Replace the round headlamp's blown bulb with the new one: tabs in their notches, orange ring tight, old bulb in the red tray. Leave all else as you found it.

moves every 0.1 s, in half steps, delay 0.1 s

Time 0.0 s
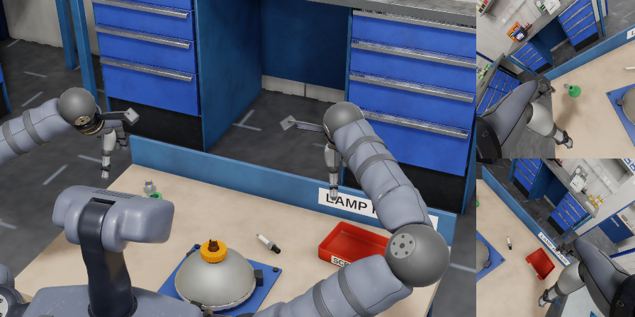C534 R535730578500600500520500598096t515488623i521606624m504606625r487607622l472604602e553695478 L418736611500600500480500402096t515512623i521394624m504394625r487393622l472396602e340721571

hold
B500500494
B500500479
R502500499 B500500462
R505500497 B500500453
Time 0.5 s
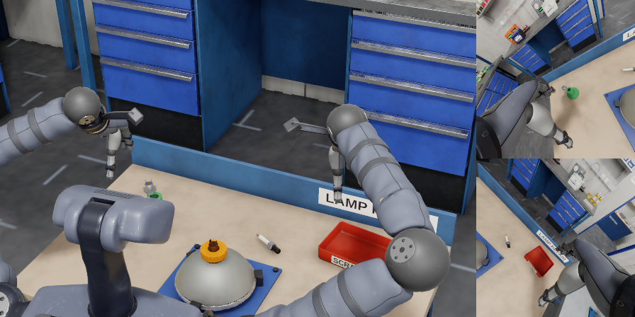C534 R539729574500600500524500597096t515488623i521606624m504606625r487607622l472604602e553695475 L423737611500600500476500403096t515512623i521394624m504394625r487393622l472396602e342721573

L506498499 B500500458
L502500499 B500500475
hold
R493498504 L492500502
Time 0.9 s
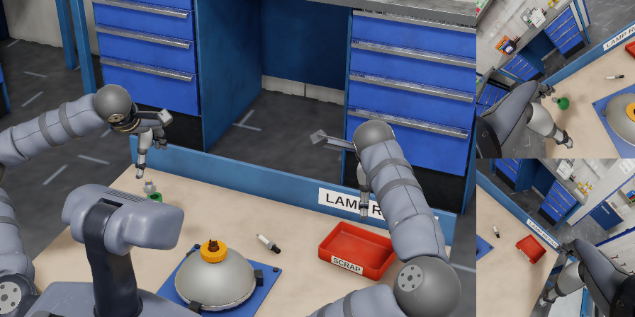C534 R550730562500600500534500594096t515488623i521606624m504606625r487607622l472604602e552696461 L438736611500600500466500406096t515512623i521394624m504394625r487393622l472396602e355721583

hold
L500500500
hold
hold
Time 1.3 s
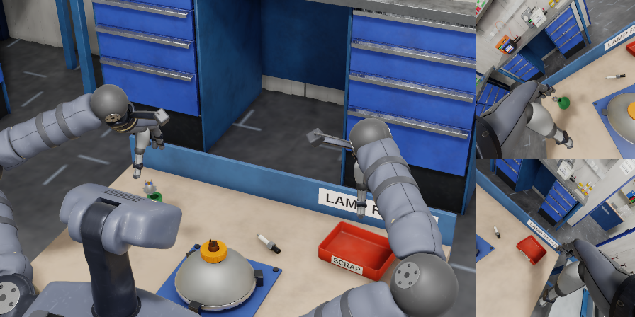C534 R549729563500600500534500594096t515488623i521606624m504606625r487607622l472604602e552695461 L437736611500600500466500406096t515512623i521394624m504394625r487393622l472396602e354721583

hold
hold
Lr500502500
Li501500500m501500500r500520501l501508504
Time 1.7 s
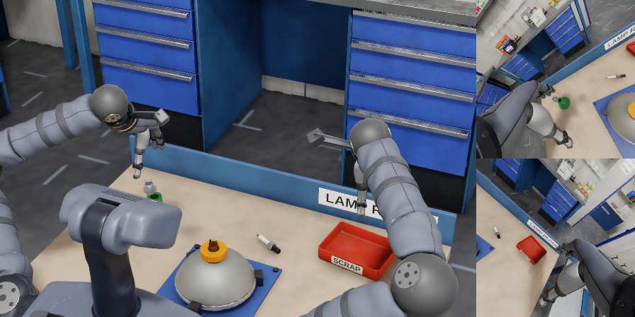C534 R548729563500600500534500594096t515488623i521606624m504606625r487607622l472604602e552695461 L436736611500600500466500406096t515512623i521394624m504394625r487393622l472396602e354721583

Li502500500r501552487l503537506
Lm502500500r502563458l507561486
Li502500500r502543447l506555457
Lr502516459l505528452
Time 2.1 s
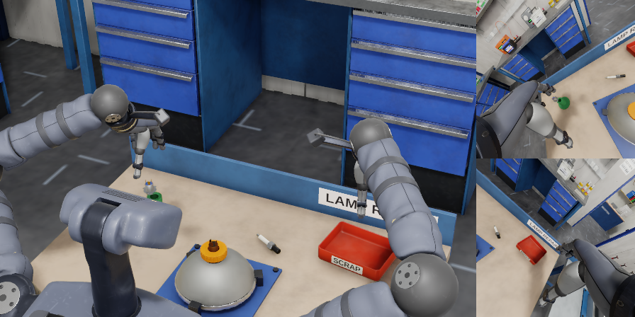C534 R548729563500600500534500594096t515488623i521606624m504606625r487607622l472604602e552695461 L437736611500600500466500406096t515512623i523395624m506394625r489454596l475447601e354721583

Lr501502485l501504471
Lr500500498l500499491
R502500499 L502500499500502500500t500499500r500500498l500499498
R508500494 L504504495500514500500r500500498
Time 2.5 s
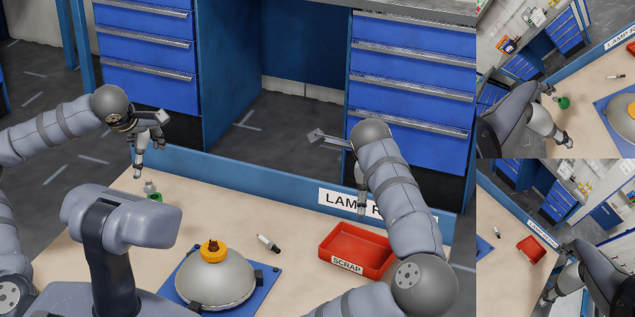C534 R549730563500600500534500594096t515488623i521606624m504606625r487607622l472604602e552695461 L437736611500600500466500406096t515512623i524395624m506394625r490460570l479461561e354721583

R520500487 L511508490500530500500i500502501r500500497l500500499
R539500475 L517512484500546500500t500499501i500501501m500502500
R557498463 L522514482500560500500t500498501i500502501m500503500
R575500454 L526516480500564500500
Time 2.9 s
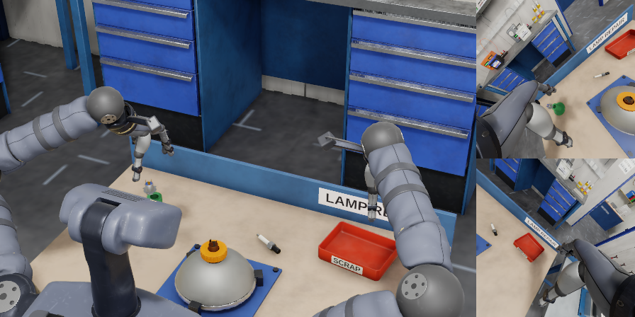C534 R555730559500600500534500594096t515488623i521606624m504606625r487607622l472604602e554699458 L439739609500600500442500418096t515511623i524396625m506395625r490460567l479461560e353724583

R584500449 L526516480500564500500t500497501i500502500m500503500
R587500445 L524516481499566498500t500493502i500504501m500504501r500499499l500500499e502528508
R585500446 L522516482499566498500t500497500i500502500m500503500r500499500l501500500e506524508
R576500451 L521516480500564500500t500493502i500503501m500503500r500500499l500500499
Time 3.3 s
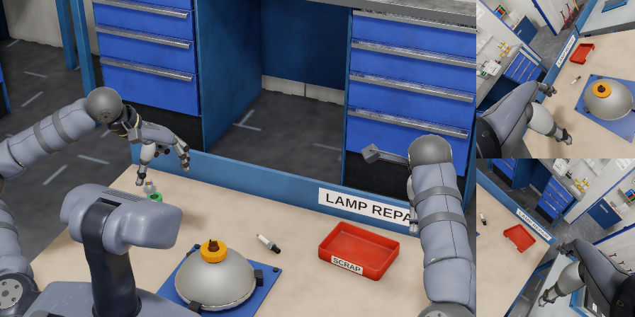C534 R573730547499600500534500594096t515488623i521606624m504606625r487607622l472604602e559710451 L445742604500600500410500456092t515506625i524400626m506399626r490460566l479461559e353731585

R564498459 L523516479500564500500t500501499i500501499r500500501l500500501
R546500471 L524516481500564500500t500494501i500504500m500504500r500500499l500500499
R527500483 L524518481500564500500t500501499i500501499m500502500r500500501l500500501
R511498492 L524518481500566500500t500496500i500501500m500503500r500500499l501500500
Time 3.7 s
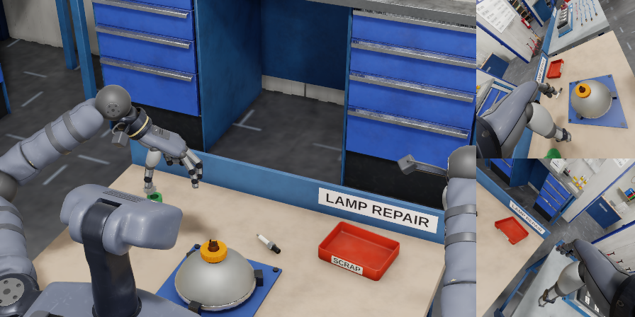C534 R585730539500600500534500594096t515488623i521606624m504606625r487607622l472604602e562717448 L450745600500600500400500503084t515502625i524403626m506402625r490460566l479461559e358736588

L522516482500566500500t500490501i500505501m500507500r500500497l500500498
R500500500 L524516481500564500500t499500500i500502500m500501500r500500499l501500500e552514513
L523516479500564500500t500495500i500505500m500504500r500500499l500500499e553508511
L523516479500566500500t500504499i500498500m500499500r500500502l500500501
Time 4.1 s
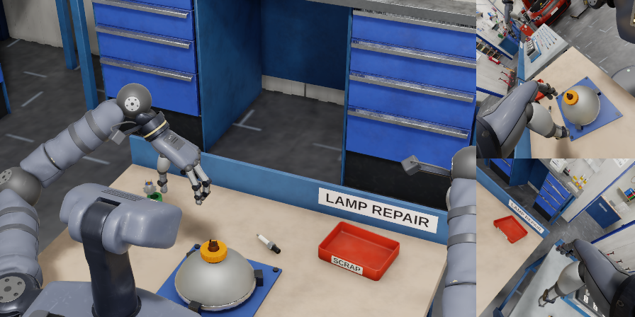C534 R586729539500600500534500594096t515488623i521606624m504606625r487607622l472604602e562718447 L455749596500600500413500549076t515497626i524406626m506406625r490460564l479461559e369740592

L524518481500566500500t500495500i500501500m500505499r500500499l500500499
L524516481500564500500t500503500m500501500r500500501l500500501
L524516481500564500500t500494500i500505500m500504500r500500499l500500499e570500499
L524516481500564500500t500502499i500501499m500498500r500500501l500500501e561478495
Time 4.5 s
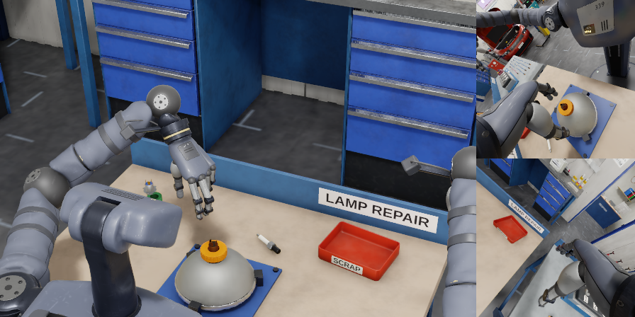C534 R586729539500600500534500594096t515488623i521606624m504606625r487607622l472604602e562718447 L460753591500600500447500585074t515497625i524408626m506409625r490460565l479461559e383742593

L523516479500564500500t500497500i500501500m500504500e554460492
L523516479500564500500t500503499m500499500r500500501e554454487
L524520481500564500500t500496500i500503500m500504500e557456484
L524528481502562499500t500501499i500502500m500499500e554464483
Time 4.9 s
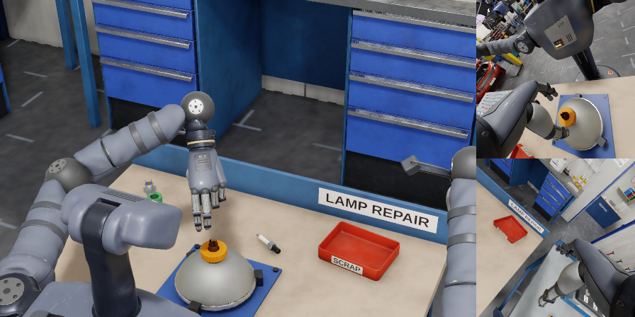C534 R586729539500600500534500594096t515488623i521606624m504606625r487607622l472604602e562718447 L465757587500600499493501600071t515496625i524409626m506411625r490460566l478461559e396735591

L520536483502556499500t500495500i500502500m500503500e546480485
L512536489500536500500t500502500i500499500m500499500e531492490
L504528495500514500500
L500516500500504500500
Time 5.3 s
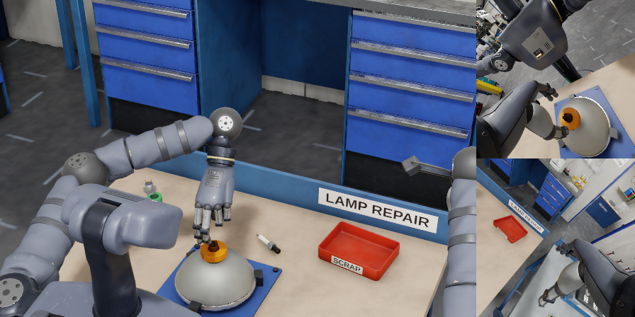C534 R586730539500600500534500594096t515488623i521606624m504606625r487607622l472604602e562718447 L469764584500600500527500596068t515494625i524411626m506412625r490460566l478461559e406730588

hold
hold
hold
L500508500t500497500i500504500m500504500
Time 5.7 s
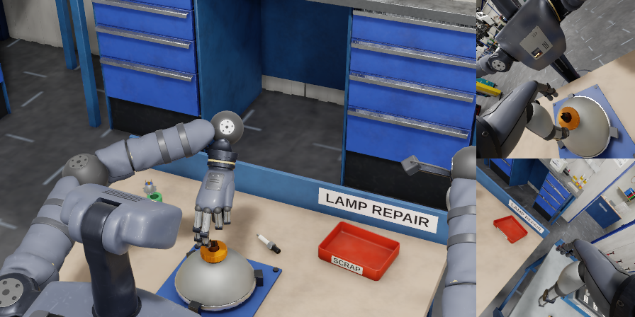C534 R586729539500600500534500594096t515488623i521606624m504606625r487607622l472604602e562718447 L469765584500600500528500596070t515496625i524410626m506411625r490460566l478461559e406731588

L500520500
L501536502t500497500i500504500
L503546501t500498500i500501500
L504546500t500487499i500506500m500506499r500499498l500500499
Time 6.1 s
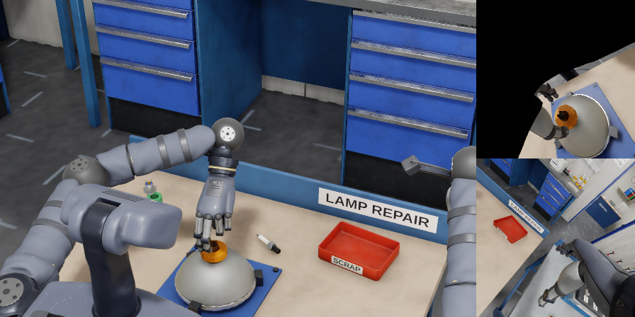C534 R586729539500600500534500594096t515488623i521606624m504606625r487607622l472604602e562718447 L469771584500600500528500596064t515493625i524414626m506415625r490460566l478461559e406734589

L503542501t500498500i500501500m500502500r500500501l501500500
L500532500t500489499i500507499m500506499r500500499l501500499
L500524500t500506500i500498500m500497501r500500501l500500501e494506501
L500522500t500502500i500505500m500504500
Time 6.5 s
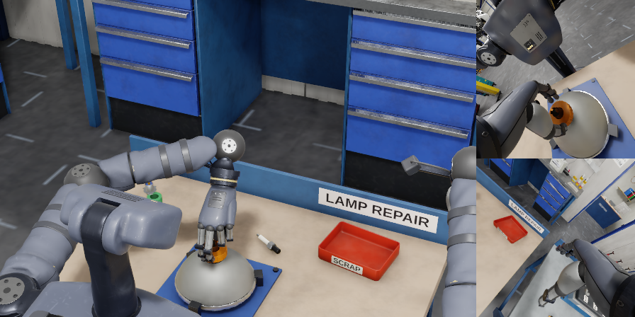C534 R586729538500600500534500594096t515488623i521606624m504606625r487607622l472604602e562718447 L470777584500600501527499596053t515487624i524419625m506419625r490460565l479461559e406738590

L500520500498500501500i500505501m500504501l500500501
Lt500499500i500505500
Li500505500m501501500
Lt501483499i499507499m500507498r500500499l500500499
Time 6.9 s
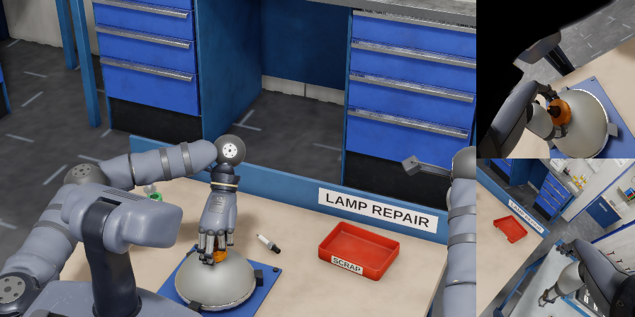C534 R586730539500600500534500594096t515488623i521606624m504606625r487607622l472604602e562718447 L470780584500600501527499596054t515491624i524422626m506421626r490460566l479461560e405739590

Lt502466494i499514497m500514496r500500497l500500497
Lt504454487i498520495m499520493l501500497
Lr500500497
Lt504456486i498523494m500522493r500500497l501499498
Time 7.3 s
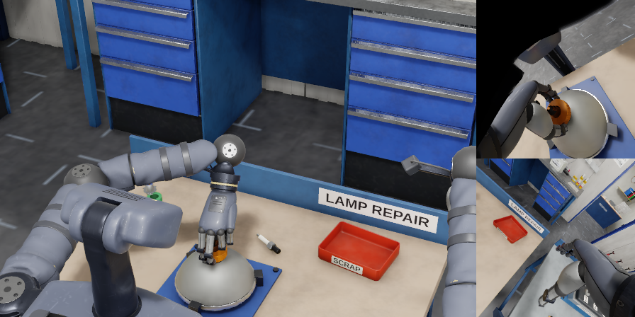C534 R586729539500600500534500594096t515488623i521606624m504606625r487607622l472604602e562718447 L470780584500600501527499596050t515488624i524424625m506422625r490460563l479461557e405739590

Ll501500498
Lr500500497l500500498
Lr500500497l500500498
hold
L497500499498486501500r500499497l500499498
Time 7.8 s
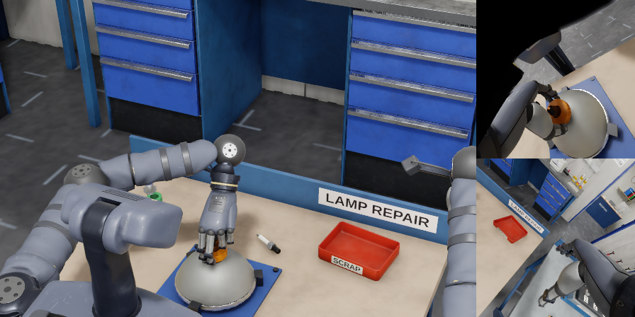C534 R586729539500600500534500594096t515488623i521606624m504606625r487607622l472604602e562718447 L470780584500600501527499596050t515488624i525424625m506423625r491460560l479460554e405739590

L497500499498462501500
L499500498500436500500e440500511
L500500500501412497500t508456487i496521495r499499499l500499499
L500498500499396498500e404494510
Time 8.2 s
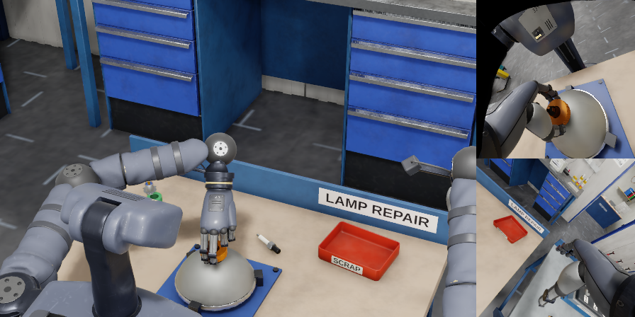C534 R586729539500600500534500594096t515488623i521606624m504606625r487607622l472604602e562718447 L470780584500600500501500600049t511488624i525425625m507422625r491459557l479460552e399739591

L498498501500390500500t510456487r499499499l500499499
L498500501500390500500e400474494
L496500502499390498500
L495500503499398498500e428442479
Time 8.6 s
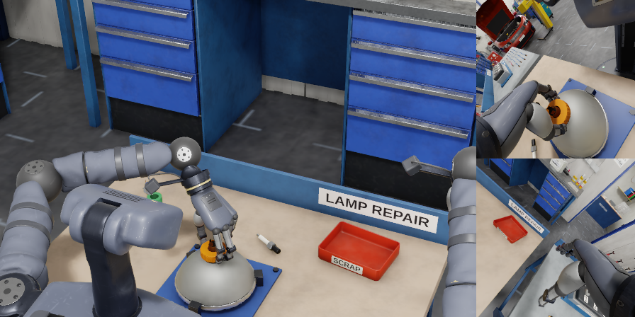C534 R586730539500600500534500594096t515488623i521606624m504606625r487607622l472604602e562718447 L470780584499600501429499571050t514487624i524424625m506422625r490458556l478458551e378736592

L495500503500410500500e452424473
L494500501500416500500i497524494r500499500
L494500501500422500500
L494500501500426500500e508414464
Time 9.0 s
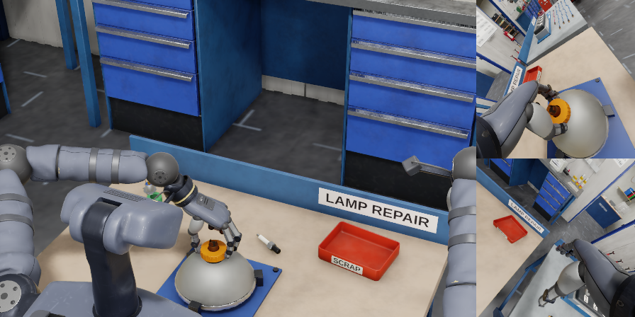C534 R587730539500600500534500594096t515488623i521606624m504606625r487607622l472604602e562718447 L471780584500600500400500508050t515486624i524423626m506421625r490458556l478458551e367722587

L493500499503426501500
L493500499503424501500e528456481
L493500499501422502500e531502507
L493500499501416502500e547508512
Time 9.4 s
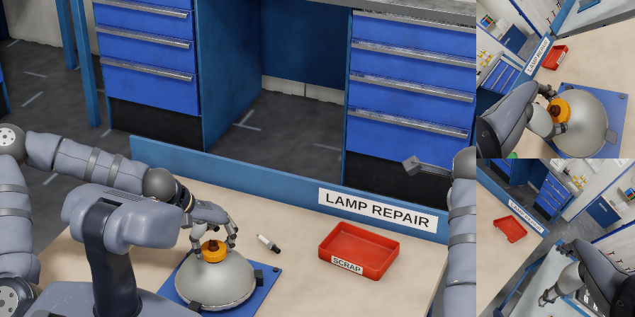C534 R587730539500600500534500594096t515488623i521606624m504606625r487607622l472604602e562718447 L471779584501600500411500454050t516486624i524422626m506421626r490457556l478458551e371707581

L495500498501406502500t504459487i498526493m499525492
L496500497501396502500e594466482
L496500497501390502500
L495500498502390504500t500459487m500524492e608476473
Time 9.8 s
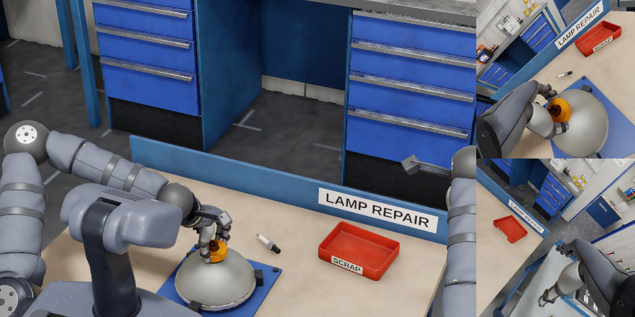C534 R586730539500600500534500594096t515488623i521606624m504606625r487607622l472604602e562718447 L470779585501600499461500408049t519486624i525421626m505421626r490457556l478458551e385705581

L495500498502390504500
L495500496499390503500e593500474
L496500497499392503500
L496500497499392503500e569536498
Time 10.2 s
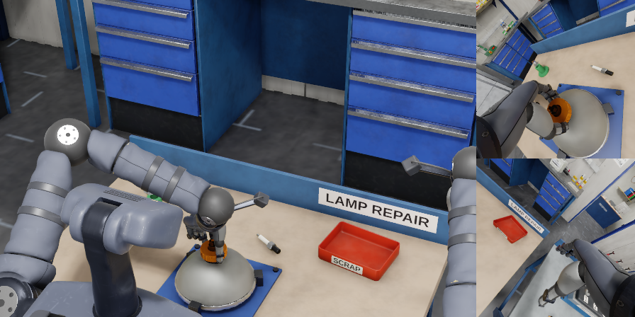C534 R586730539500600500534500594096t515488623i521606624m504606625r487607622l472604602e562718447 L470779585502600500541499409049t518486624i525422626m506422625r490457556l478458551e406702575

L498498496499390503500e550576526
L496500497499396503500e535576527
L495502496499416503500t499458487m500522493e536498479
L497500495499438503500t499467492i497518496m500517495e542436437
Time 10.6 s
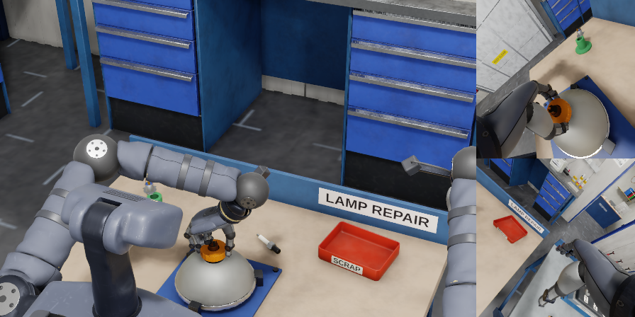C534 R586730539500600500534500594096t515488623i521606624m504606625r487607622l472604602e562718447 L470779585501600500594499466049t518487624i525423625m506423625r490457556l478458551e417714578

L498498496501466502500t500487499i499505500m500505499e531448447
L498498496500488500500t501500500i500498500m499499500
Lt501501500i500497500m499497500
Lt500502500i500496500m500496500
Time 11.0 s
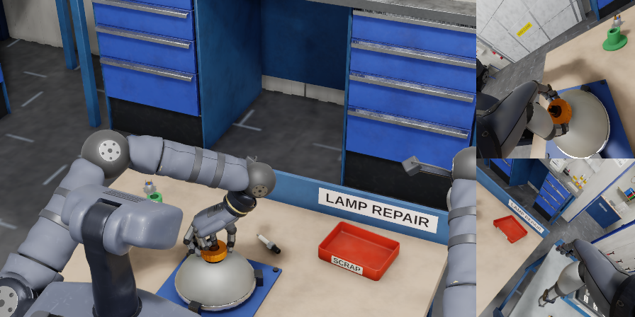C534 R586730539500600500534500594096t515488623i521606624m504606625r487607622l472604602e562718447 L470779585501600501600499496052t518489624i525422626m506422625r490457556l478458551e422705569

Lt500502500i500496500m500495500
Lt498505500i500494500m500494500r500501502l500501501
Lt497503500i499496500m500497500r500502506l501502505
L498500501500504500500t497500500r500501504l500501504
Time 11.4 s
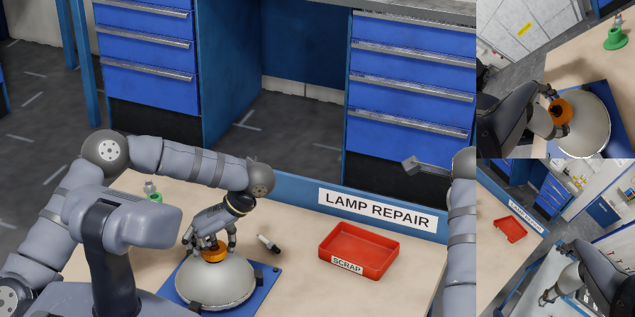C534 R586729539500600500534500594096t515488623i521606624m504606625r487607622l472604602e562718447 L470779584501600500600499496061t518492624i525417625m506417625r490458556l478458551e423705569

L500500500500526500500t498498500r500501503l500501503e490510515
L500500500500552500500t499497500r500500502l500500502e477524533
L498502501498578501500e461536546
L498500501500596500500r500500502e456500523
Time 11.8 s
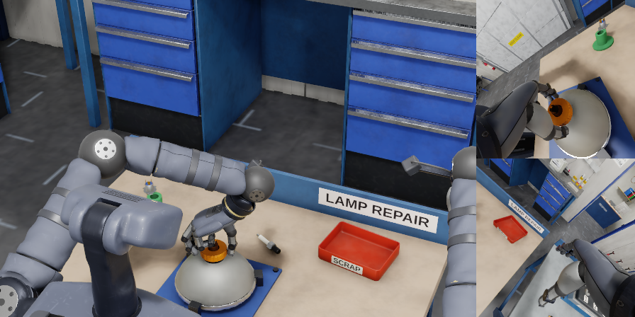C534 R586729539500600500534500594096t515488623i521606624m504606625r487607622l472604602e562718447 L470779584500600500597500476063t515493624i524415625m506415625r490459561l478460556e420707573

L500498500502606499500r500500502l500500502e453464500
L499498498502608499500r500500502
L499500498500608500500r500500502
L499500503500608500500r500500502l501500501
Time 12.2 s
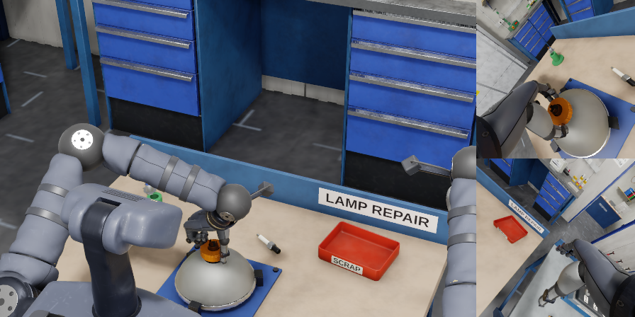C534 R586729539500600500534500594096t515488623i521606624m504606625r487607622l472604602e562718447 L470779584500600500553500415062t515492624i524415625m506415625r490459564l478460558e409705576

L499500503500606500500
L499500498500606500500r500501501
L499500498500608500500l500501501e395532524
L498500501500606500500
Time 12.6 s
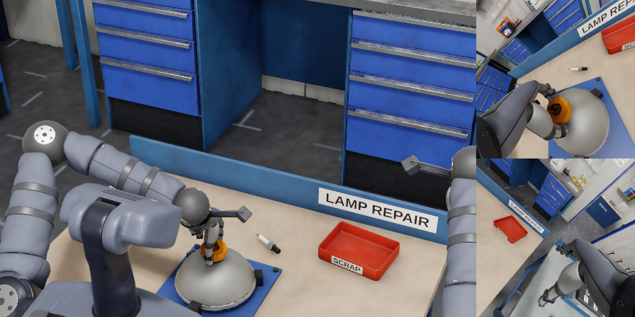C534 R586729539500600500534500594096t515488623i521606624m504606625r487607622l472604602e562718447 L470779584500600500475500403062t515491624i524415625m506415625r490459566l479460559e389707582

L498500501499598498500e413542514
L498500501499592498500
L501500502500586500500i500501500m501500500
L501500502500580500500
